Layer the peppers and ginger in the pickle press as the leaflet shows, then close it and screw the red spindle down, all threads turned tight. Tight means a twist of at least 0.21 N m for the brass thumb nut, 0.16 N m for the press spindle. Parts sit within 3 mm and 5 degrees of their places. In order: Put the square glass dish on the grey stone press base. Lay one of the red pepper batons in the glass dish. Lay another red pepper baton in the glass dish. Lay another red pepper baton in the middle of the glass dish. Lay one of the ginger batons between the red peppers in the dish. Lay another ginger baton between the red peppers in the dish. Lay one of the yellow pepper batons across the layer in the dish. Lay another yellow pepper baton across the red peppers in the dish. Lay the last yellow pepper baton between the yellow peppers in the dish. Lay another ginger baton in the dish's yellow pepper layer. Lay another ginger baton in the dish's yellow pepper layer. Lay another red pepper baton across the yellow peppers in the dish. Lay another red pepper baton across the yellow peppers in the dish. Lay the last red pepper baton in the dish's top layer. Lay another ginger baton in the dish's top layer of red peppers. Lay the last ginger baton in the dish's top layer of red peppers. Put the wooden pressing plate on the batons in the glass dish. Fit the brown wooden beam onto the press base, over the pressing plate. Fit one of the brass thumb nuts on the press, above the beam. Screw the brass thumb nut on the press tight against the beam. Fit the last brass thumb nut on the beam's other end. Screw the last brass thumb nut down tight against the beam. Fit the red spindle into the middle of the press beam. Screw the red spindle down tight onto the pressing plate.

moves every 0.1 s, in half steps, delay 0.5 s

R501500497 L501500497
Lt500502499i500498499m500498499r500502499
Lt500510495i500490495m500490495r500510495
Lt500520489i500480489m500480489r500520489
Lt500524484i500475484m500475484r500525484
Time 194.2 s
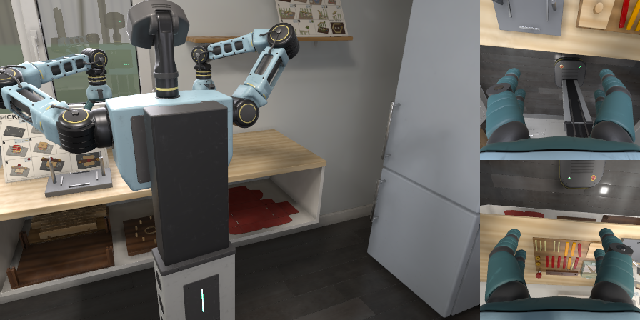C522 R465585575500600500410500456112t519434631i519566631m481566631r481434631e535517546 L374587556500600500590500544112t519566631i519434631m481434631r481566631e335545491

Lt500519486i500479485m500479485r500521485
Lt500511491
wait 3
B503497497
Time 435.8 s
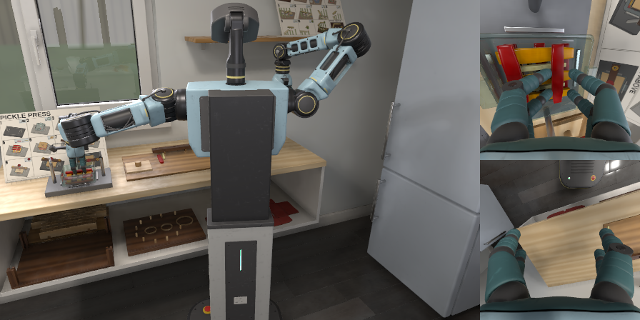C522 R544585613500600500400500491112t519434631i519566631m481566631r481434631e598516560 L330646584488595530465468588023t519520631i519480631m481480631r481520631e377581504

hold
L506498492510500503500
hold
Lt500495500i500505500m500505500r500495500
hold
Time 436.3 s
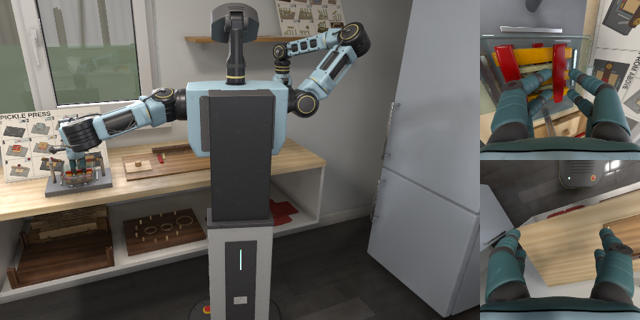C522 R544585613500600500400500491112t519434631i519566631m481566631r481434631e598516560 L330646583485591539467458584023t519520631i519480631m481480631r481520631e380583499

hold
Lt500497499i500505498m500504499r500495499
L502498499t500499500i500501500m500501500r500499500
L498498507
L496500514503500501500
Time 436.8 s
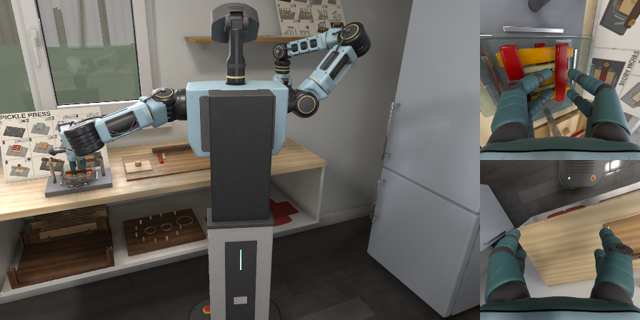C522 R544585613500600500400500491112t519434631i519566631m481566631r481434631e598516560 L330646582483589542467454583019t519518631i519482631m481482631r481518631e382584496

L495500516
L495500516
L496500512
L498498507e499510504
Le501508502
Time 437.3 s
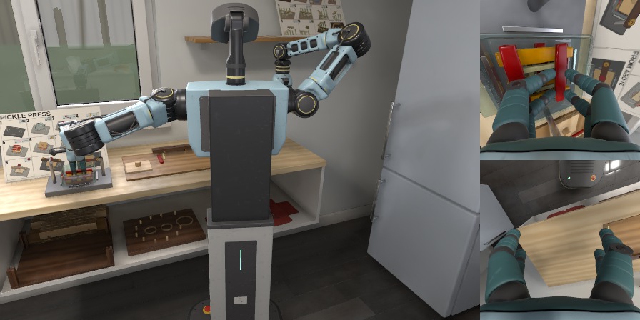C522 R544585613500600500400500491112t519434631i519566631m481566631r481434631e598516560 L330646583483589543467454583013t519514631i519486631m481485631r481514631e381584497

hold
hold
hold
L504490494
L505480490497500499500
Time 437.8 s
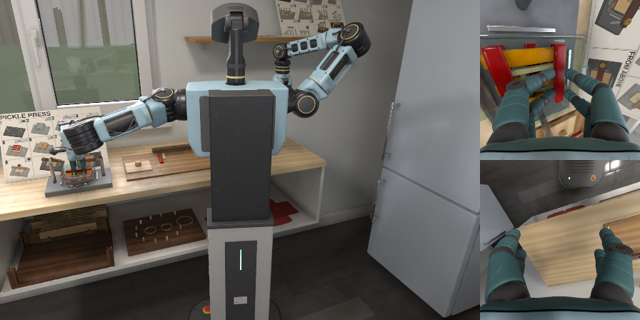C522 R544585613500600500400500491112t519434631i519566631m481566631r481434631e598516560 L329647585483589543467453582013t519514631i519485631m481485631r481514631e380584499

L507470485483500493500
L509464482466500486500
L510462480451500481500
L511460477442500478500
L512446479442500478500e460462573
L511430482446500478500t500506500i500494500m500494500r500506500e467470571
L510412486461500486500t500507500
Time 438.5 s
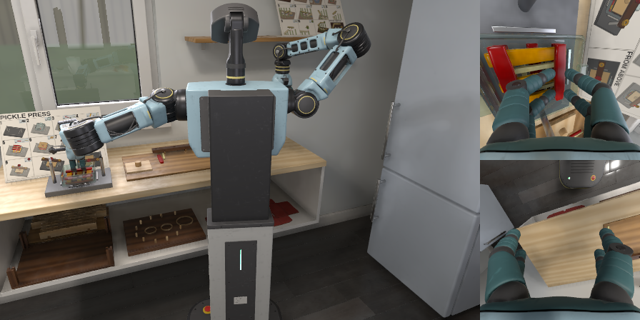C522 R544585613500600500400500491112t519434631i519566631m481566631r481434631e598516560 L329645584484589542467455583013t519514631i519485631m481485631r481514631e380584498

L507404489476500491500t500506500r500506500
L504414494
L503434497
L501460497
hold
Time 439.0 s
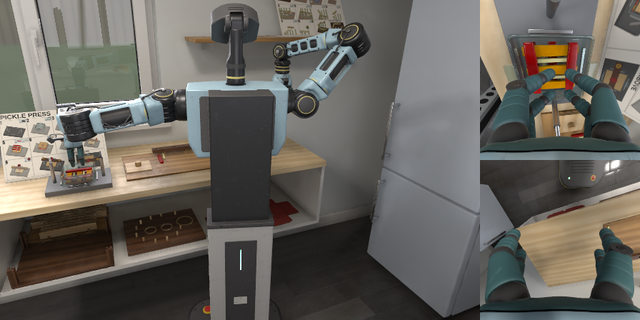C522 R544585613500600500400500491112t519434631i519566631m481566631r481434631e598516560 L331635580497600508463492593017t519517631i519483631m481483631r481516631e373576511

L501490497
hold
hold
hold
hold
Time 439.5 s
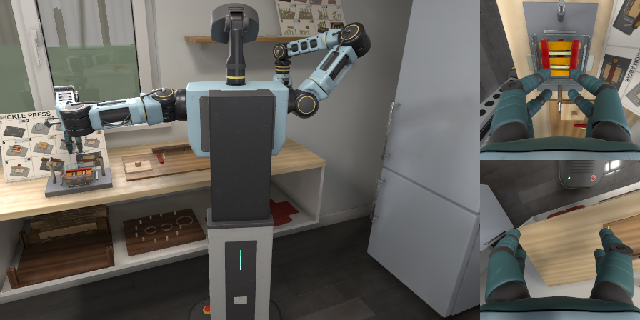C522 R544585613500600500400500491112t519434631i519566631m481566631r481434631e598516560 L332622579500600500463500593025t519521631i519480631m481479631r481521631e372574513

hold
hold
hold
hold
L513498508500506500500t500495500i500505500m500504500r500495500
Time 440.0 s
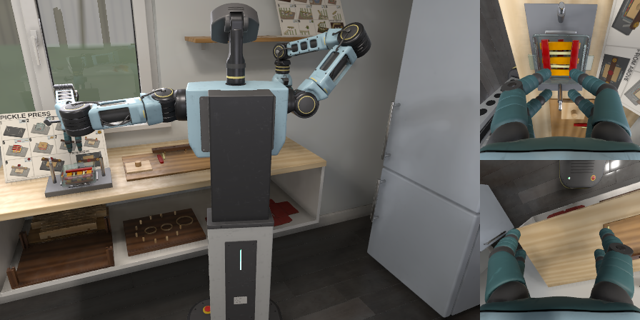C522 R544585613500600500400500491112t519434631i519566631m481566631r481434631e598516560 L332621579500600500463500593025t519521631i519480631m481479631r481521631e372574513

L524498521501514497500m500505500
L548498547501530496500t500495500i500505500r500495500
L570498569502546493500t500495500i500505500m500505500r500495500
L592498589501560491500t500495500i500505500m500505500r500495500
L607498603503570490500t500495500i500505500r500495500
L614498611502574489500t500495500i500505500m500505500r500495500
L617498614500576487500t500495500i500505500m500505500r500495500
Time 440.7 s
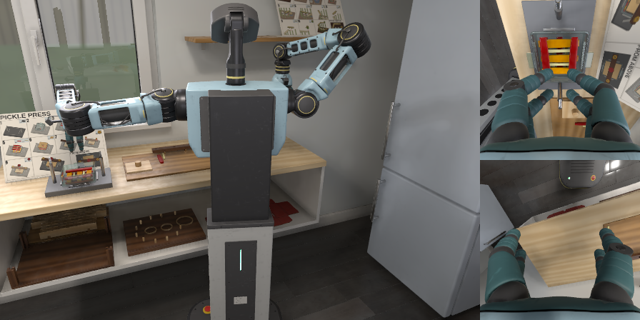C522 R544585613500600500400500491112t519434631i519566631m481566631r481434631e598516560 L334622581501600500468500595017t519516631i519484631m481483631r481517631e371573515

L620498615500576487500t500495500i500505500r500495500
L620500615498576488500t500495500i500505500m500505500r500495500
L620506615498578488500i500504500m500505500r500495500
L618512616496578489500t500498499i500504498m500503499r500497499e521472636
L617524614496576489500t500495498i500507497m500505498r500494498e534472641
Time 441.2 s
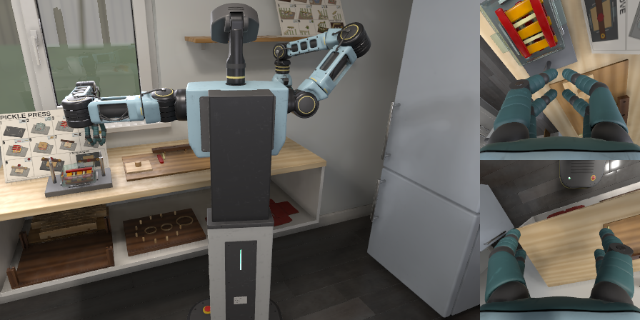C522 R544585613500600500400500491112t519434631i519566631m481566631r481434631e598516560 L353622600507600499511500599003t519509631i519490631m481489631r481510631e368569527

L617532614495576491500i500508497m500506497r500494497e547478644
L616538615495574491500
L615542613494574494500m500505498
L615546613494574494500i500507497
L611554608494570496500t500496498i500506497r500495498
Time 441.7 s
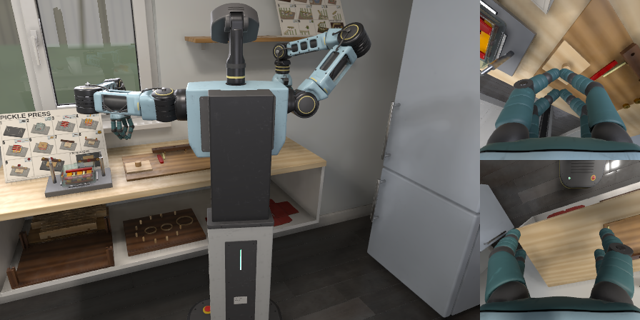C522 R544585613500600500400500491112t519434631i519566631m481566631r481434631e598516560 L372623620512599492554501584000t519506631i519493632m481493631r481507631e369565545

L594570588496558495500
L573584564497544497500t500497498
L545582538499528498500
L523568518m500504498r500496498
L509542508i500505498
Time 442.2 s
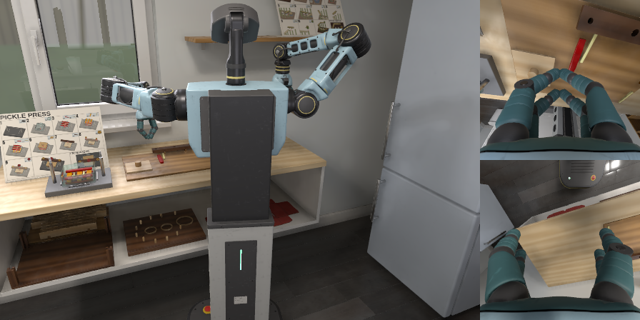C522 R544585613500600500400500491112t519434631i519566631m481566631r481434631e598516560 L395632643510597480589501546000t519506631i519494632m481493631r481506631e385564579

L503522501
hold
Lt500497499
hold
hold
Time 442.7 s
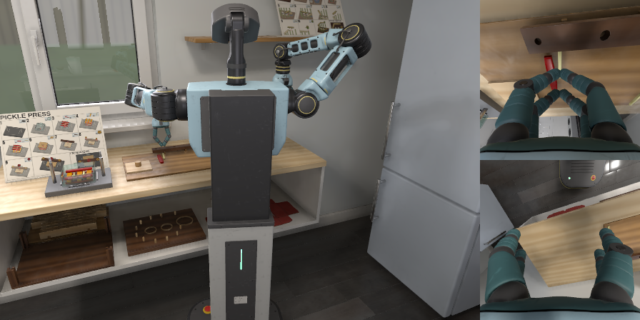C522 R544585613500600500400500491112t519434631i519566631m481566631r481434631e598516560 L405645652507597476596500527000t519506631i519494631m481493631r481506631e398571590

Li500504497
Lt500497498
hold
Lt500498499i500504498
Lt500498499
Lt500499499i500503498m500503498r500497498
Lt500503500i500498500m500498499r500502499
Lt500509500i500492500m500493500r500508500
Lt500510501i500490501m500491501r500509501
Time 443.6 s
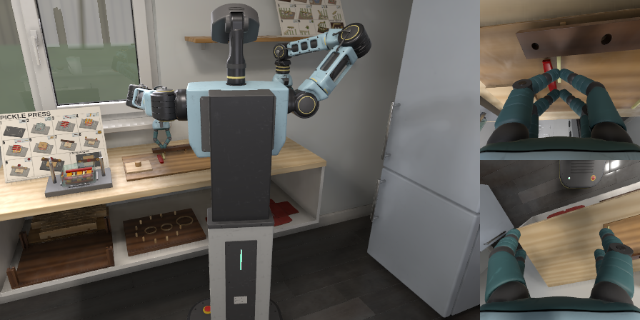C522 R544585613500600500400500491112t519434631i519566631m481566631r481434631e598516560 L405646652507597477596500527000t519506630i519493630m481493631r481506631e399573591

Lt500507501i500492501m500493501
hold
L501504496i500499500m500499500
L501514496500498500500t500499500
L501528497i500501500r500500499
L501540497501496502500
L502544499r500499500
L501542497t500499500i500501500m500501500
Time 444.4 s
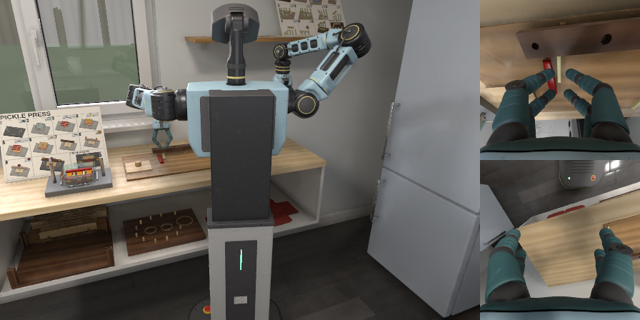C522 R544585613500600500400500491112t519434631i519566631m481566631r481434631e598516560 L405646652507597477596500527016t519516631i519484631m481485631r481515631e399573591

L501530497i500501500
L501518496
hold
hold
Lt500495500i500505500m500505500r500494500
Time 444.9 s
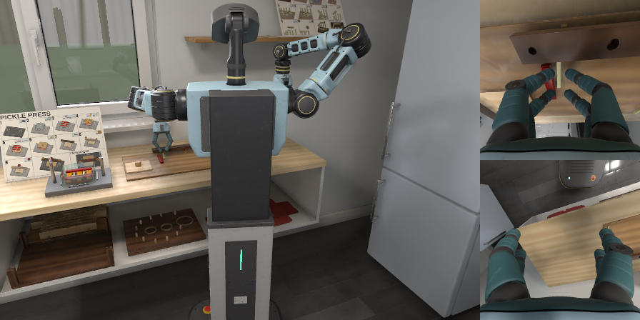C522 R544585613500600500400500491112t519434631i519566631m481566631r481434631e598516560 L405653652507597477596500528014t519515631i519485631m481485631r481515631e401577592

hold
Lt500495500i500505500m500505500
Lt500495500i500505500m500505500r500494500
Lt500495500i500505500m500505500r500495500
Lt500500499i500500499m500505500
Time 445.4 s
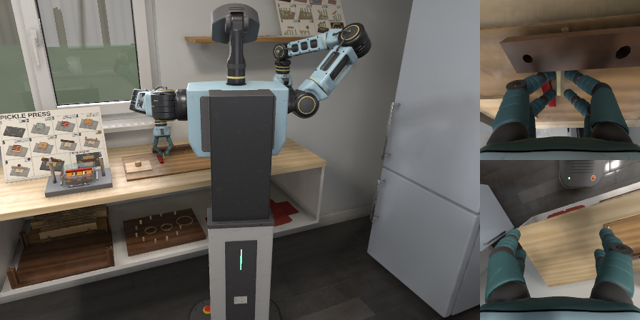C522 R544585613500600500400500491112t519434631i519566631m481566631r481434631e598516560 L405656652507597477596500529012t519514631i519486631m481486631r481514631e401578592

Lt500497498i500506497m500504498r500496497
Lt500494497i500510495m500507496r500492495
hold
Li500507497
Lt500495498i500507497m500507496
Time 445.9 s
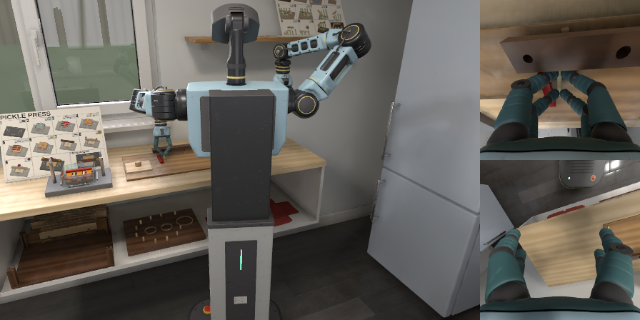C522 R544585613500600500400500491112t519434631i519566631m481566631r481434631e598516560 L405656652507597477596500529001t519508632i519490632m481492631r481507632e401578592

Li500508497m500508496r500491496
hold
Lt500495498
hold
L505500496
L511500490
L522500484
L531500474
L540500469
L543500466
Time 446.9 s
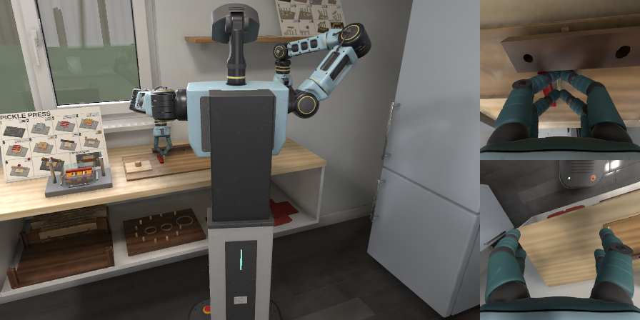C522 R544585613500600500400500491112t519434631i519566631m481566631r481434631e598516560 L405656652507597477596500529000t519506630i519494630m481494630r481505630e401578592

L543500466
L540500469
L531500474t500496498i500506497m500507497r500493497
Lt500503499i500498499m500499499r500501499
Lt500511501i500489501m500490501r500511501
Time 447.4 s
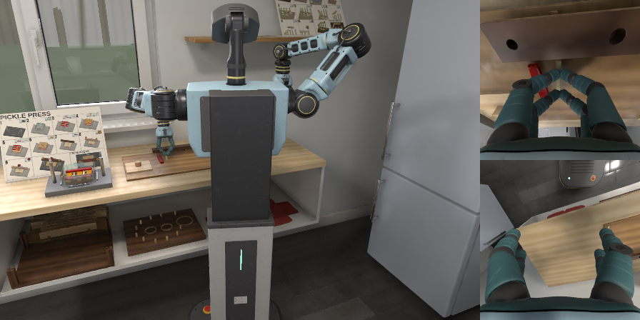C522 R544585613500600500400500491112t519434631i519566631m481566631r481434631e598516560 L410655649506597477596501529000t519506630i519494630m481494630r481505630e397576589

Lt500514501i500486501m500486501r500515501
Li500485502
Li500488501
Li500495500
Lt500501500i500499500
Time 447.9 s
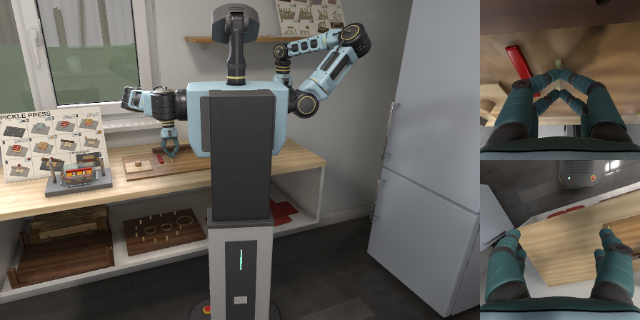C522 R544585613500600500400500491112t519434631i519566631m481566631r481434631e598517560 L416655645506597477596500529001t519509630i519492629m481492630r481507630e394575588

Li500502500
hold
hold
hold
L501490497
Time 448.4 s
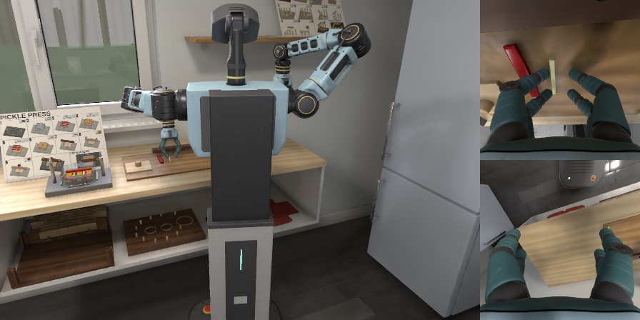C522 R544585613500600500400500491112t519434631i519566631m481566631r481434631e598516560 L416656645507597477596500529026t519521631i519478631m481479631r481521631e394575588

L499480498
L485466493507496502500
L468458486516494505500
L445464476529490509500e430460437
Re499500503 L433478470536488511500
L437488471533488510500
L452494476526490508500
L471498484
hold
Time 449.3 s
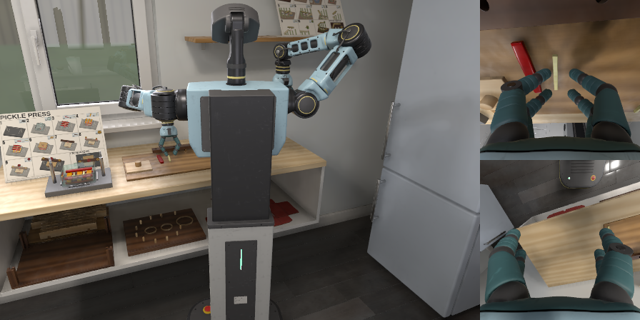C522 R544585613500600500400500491112t519434631i519566631m481566631r481434631e598517560 L413651644505598481595500530025t519521631i519479631m481479631r481521631e389571583

hold
hold
hold
hold
hold
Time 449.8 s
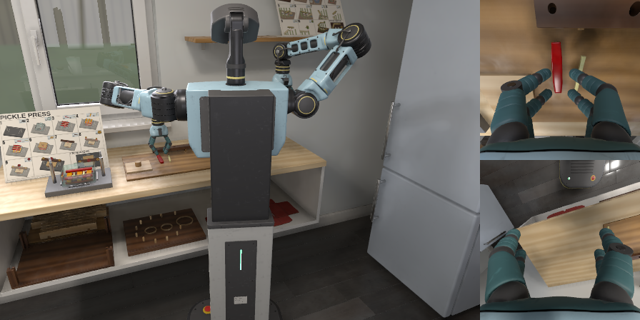C522 R544585613500600500400500491112t519434631i519566631m481566631r481434631e598517560 L403649640500600500593500536025t519521631i519479631m481479631r481521631e380567572

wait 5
L499508498
L499518498500498500500
L499532498500496500500
L501540497
L501542497
L501536497503498501500
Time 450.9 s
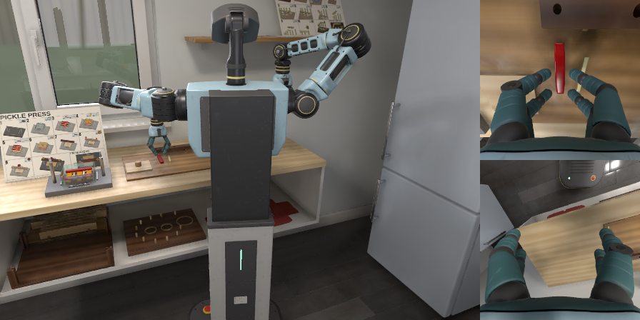C522 R544585613500600500400500491112t519434631i519566631m481566631r481434631e598517560 L403649640500600500593500537025t519521631i519479631m481479631r481521631e380567572

L501524497
hold
L501504497
L501502497500500500500t500495500i500505500m500505500r500495500
hold
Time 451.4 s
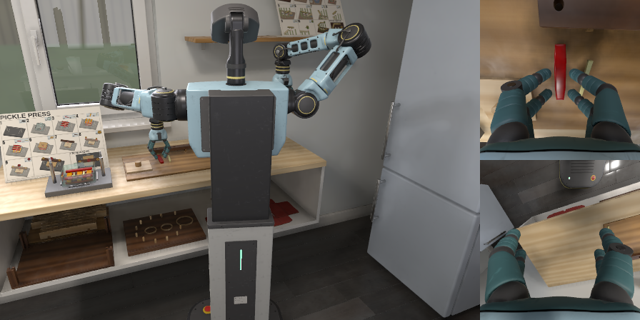C522 R544585613500600500400500491112t519434631i519566631m481566631r481434631e598517560 L403656640500600500592500538025t519521631i519479631m481479631r481521631e381570574

Lt500495500i500505500m500505500r500495500
Lt500497499i500505499m500505499r500494499
Lt500496498i500507497m500507497r500493497
hold
Lm500506498r500494498
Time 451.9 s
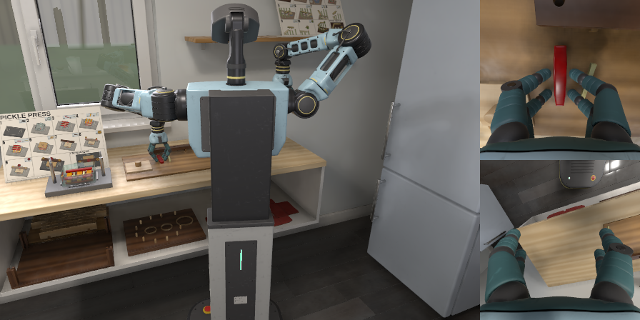C522 R544585613500600500400500491112t519434631i519566631m481566631r481434631e598517560 L403658640500600501592500539021t519519631i519481631m481480631r481519631e381570574

L499500498m500505498
Lm500504499r500495499
Li500505499
hold
L499498498
L499488498
L499472498
L501444497
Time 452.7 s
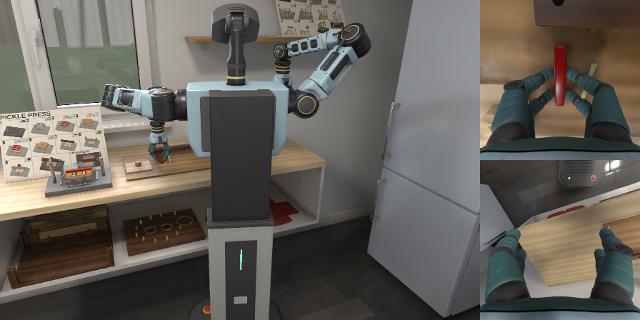C522 R544585613500600500400500491112t519434631i519566631m481566631r481434631e598517560 L403658640500600500592500539016t519516631i519484630m481484630r481516631e381570574

L501418496
L493396492500494500500
L481388481500488500500
L457394462500472500500
L433406441498458501500
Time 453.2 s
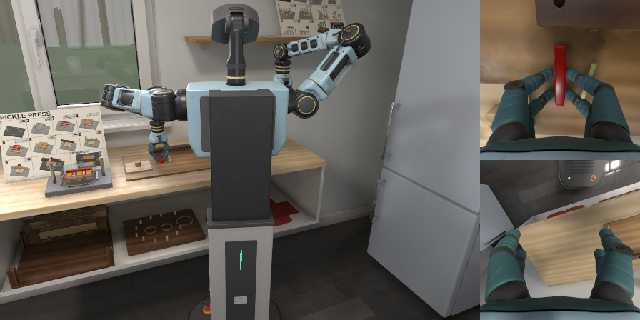C522 R544585613500600500400500491112t519434631i519566631m481566631r481434631e598517560 L402656640500600500592500539016t519516630i519484631m481484631r481516631e380569573

L411420420497444499500
L399432410497436499500
L393440404497432499500
L390444402498430501500
L390454400498430501500
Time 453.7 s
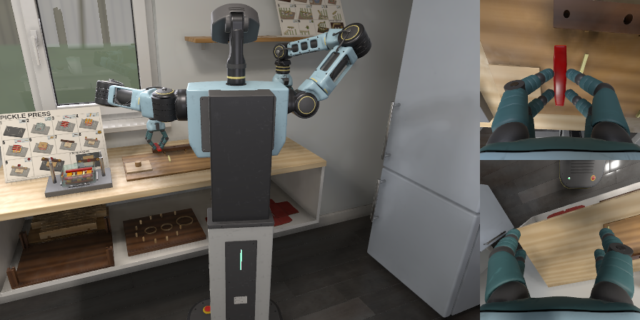C522 R544585613500600500400500491112t519434631i519566631m481566631r481434631e598517560 L400639638500600501590500543016t519516630i519484631m481484631r481516631e377565567

L387466399498428501500
L386478395498426501500
L383488394498426501500
L383494392498426501500
L381498395498426501500e511528422
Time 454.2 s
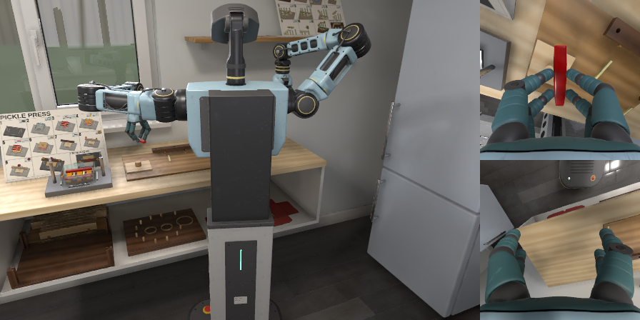C522 R544585613500600500400500491112t519434631i519566631m481566631r481434631e598517560 L380625621500600501563499577016t519516630i519484631m481484631r481516631e369566542

L383500394498424501500e513528432
L384500396498424501500i500506497m500505498e513524440
L390500400498428501500e513518451
L399500408498436501500e510512463
L422500425498450501500e507508477
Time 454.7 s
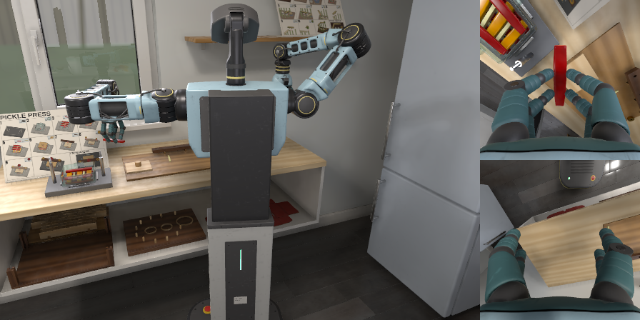C522 R544585613500600500400500491112t519434631i519566631m481566631r481434631e598517560 L358621602500600501521499598016t519516630i519484631m481484631r481516631e369570524

L443500445499464503500e506510485
L467498467499478503500e502502493
Le501504497
hold
hold
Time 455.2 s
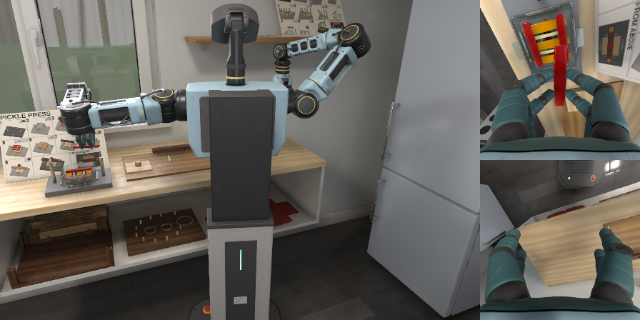C522 R544585613500600500400500491112t519434631i519566631m481566631r481434631e598517560 L337621584501600501476499597016t519516630i519484630m481484630r481516631e371574515

hold
hold
hold
hold
hold
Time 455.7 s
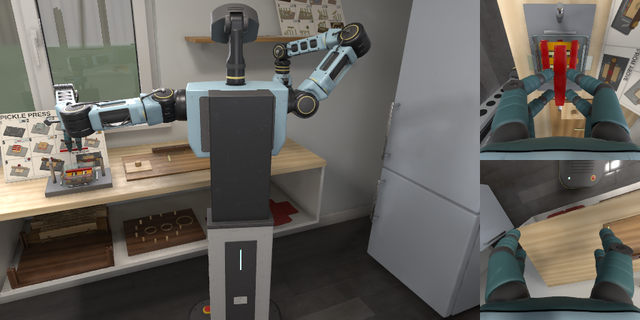C522 R544585613500600500400500491112t519434631i519566631m481566631r481434631e598516560 L331622579500600500463500593016t519516630i519484630m481484630r481516631e372575514

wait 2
L502508499
L502522499
L503548497
L503572497
L503592497
L501604497
L501598497e497504510
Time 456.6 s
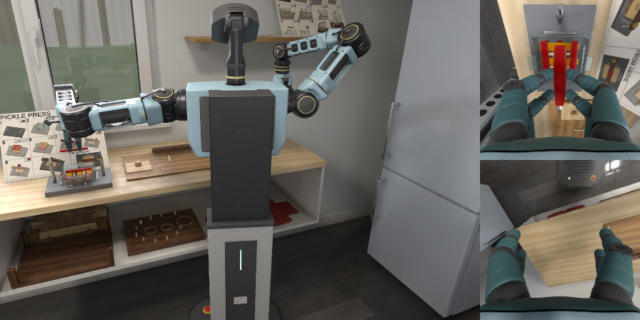C522 R544585613500600500400500491112t519434631i519566631m481566631r481434631e598516560 L331623579500600500463500593016t519516630i519484630m481484630r481516631e371575514

L503584497e497506510
L503562497e498506507
L503544497i500505499r500494498
L503526497
hold
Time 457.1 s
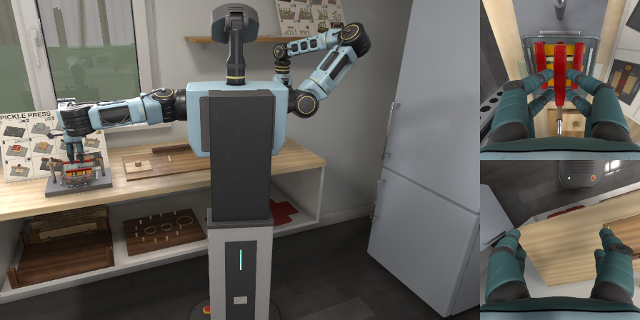C522 R544585613500600500400500491112t519434631i519566631m481566631r481434631e598516560 L331637579500600500463500593016t519516630i519484630m481484630r481516631e371575514

hold
hold
hold
Lt500498499i500504499m500503499r500496498
Lt500499500i500501500m500501500r500499500
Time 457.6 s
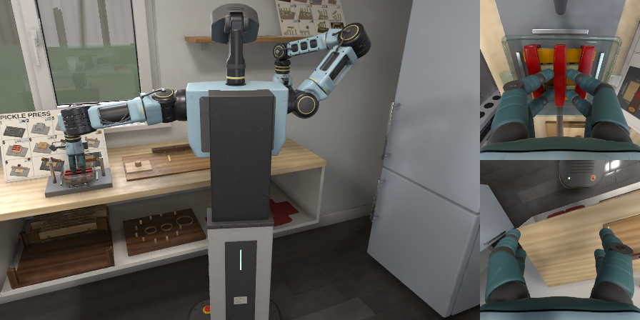C522 R544585613500600500400500491112t519434631i519566631m481566631r481434631e598517560 L331648579500600500463500593016t519516630i519484630m481484630r481516631e371575515

Lt500501500i500499500m500499500r500501500
Lt500502500i500498500m500498500r500502500
hold
hold
hold
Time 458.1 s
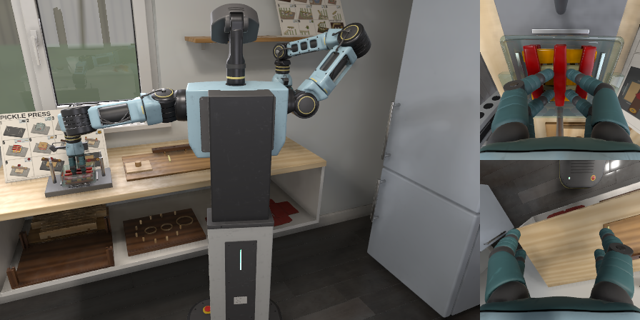C522 R544585613500600500400500491112t519434631i519566631m481566631r481434631e598517560 L331649579500600500463500593017t519516630i519483631m481483630r481516631e371575515

L502490499
L502478499
L502462499t500501500r500501500
L501446497t500507500i500494500m500493500r500507500
L502422499t500519500i500481500m500481500r500519500
L504402499t500529500i500470500m500471500r500530500e502500493
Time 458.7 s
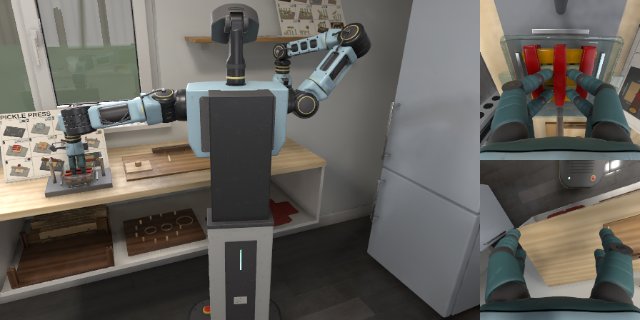C522 R544585613500600500400500491112t519434631i519566631m481566631r481434631e598517560 L331648579500600500463500593021t519518630i519481631m481482630r481518631e371575515

L504392499t500524500m500475500r500525500e499498498
L503394497e500500500
L501414497t500505500
L501436497m500497500
L501462497i500499500
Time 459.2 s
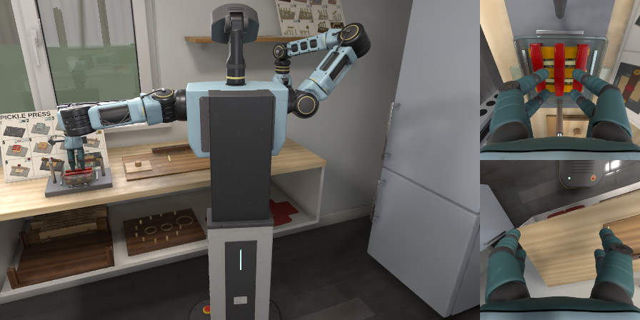C522 R544585613500600500400500491112t519434631i519566631m481566631r481434631e598517560 L331638579499600500463499593051t519535631i519468631m481467631r481532631e372575514

hold
hold
hold
hold
hold
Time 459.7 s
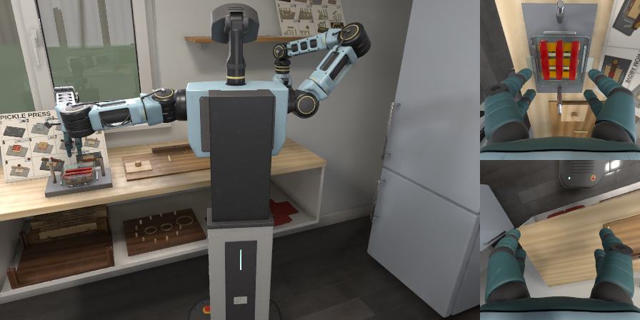C522 R544585613500600500400500491112t519434631i519566631m481566631r481434631e598516560 L331623579499600500463499593081t519549631i519451631m481452631r481548631e372575513

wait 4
L513498508
L527498518499500503500
L553498539
L578498560498502505500
L603498579496502508500
L618498591497504510500
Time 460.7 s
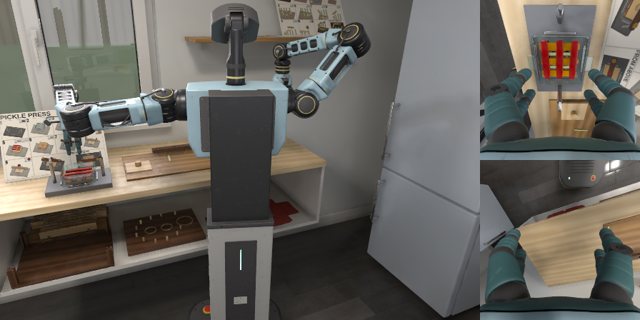C522 R544585613500600500400500491112t519434631i519566631m481566631r481434631e598516560 L331622579500600500463500593082t519549631i519451631m481451631r481548631e371575514

L627498598497504510500
L629498599497504510500
L632498601497504510500
L632500601497504510500
L632506603497504510500
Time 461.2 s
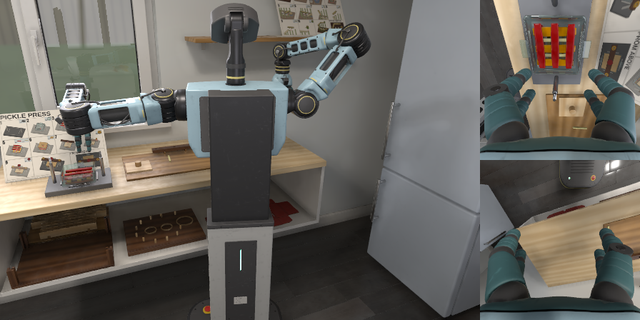C522 R544585613500600500400500491112t519434631i519566631m481566631r481434631e598516560 L343622588496600498464500593082t519549631i519451631m481451631r481548631e370572518

L632514601499504509500e512468627
L631524599499504509500e523466634
L629534598499502509500e533472639
L626540596499502509500e546476641
L624544597499502509500
